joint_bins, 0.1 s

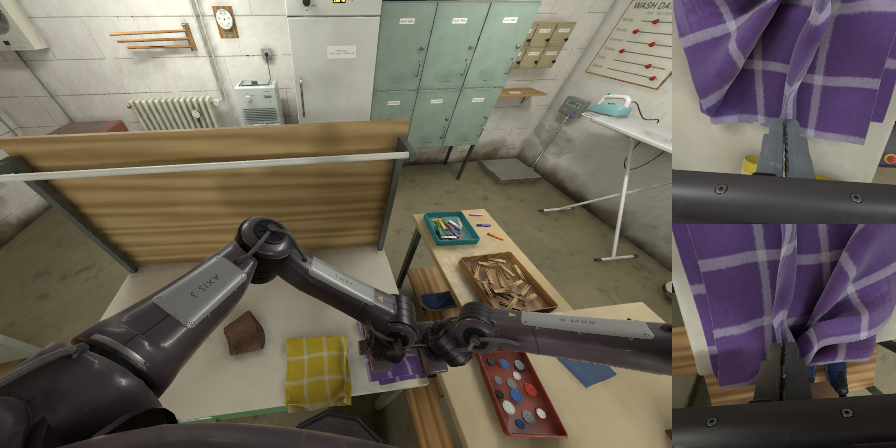R joints 78 51 -125 115 -37 -31 35, 373 -181 840, 22 10 -97, 94 26 24, 2. L joints 74 -6 -118 88 -68 -27 112, 355 -57 842, 23 7 -97, -93 -27 -24, 2. Torso joints 836. Base. Head 9 45. Camera 136 9 1550, 70 11 -71, 15 -99 0

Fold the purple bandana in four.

127 128 128 128 129 128 127 7 127 127 128 127 128 128 128 7 128 128 128 128 128 128
